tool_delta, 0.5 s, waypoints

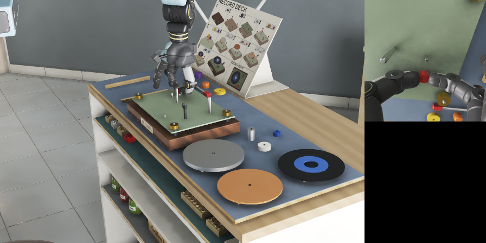R -36 712 1754, -3 100 4, -56 -5 83, 11, tips 0 -20 158, 30 97 176, 0 15 160, -30 97 175. Base. Camera 795, -2 42 91, 100 4 0

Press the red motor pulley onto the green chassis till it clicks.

R500499492500500500489t500503498i500500499m500495498r500500500 B500500500
